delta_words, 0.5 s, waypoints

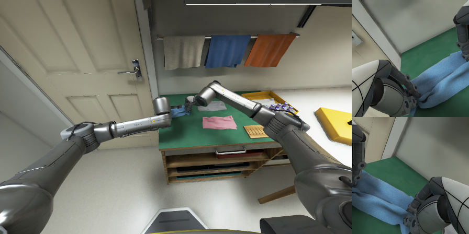R 77 545 593, -12 99 5, -26 -8 96, 0, tips 18 48 131, 20 62 136, 6 56 135, -11 53 131. L -66 546 550, 8 99 11, 29 8 -95, 0, tips 19 -52 131, 30 -59 135, 6 -58 135, -12 -53 132. Base. Head -4 45. Camera 565, 0 72 70, 100 0 0

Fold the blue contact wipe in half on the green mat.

R right 2 up 31 near 7 tipaway 0t500507497i503488496m500496498r500499500 L right 1 up 27 near 2 cw 1t502478488i492517492m500510495r500501500 B500501500 E502500
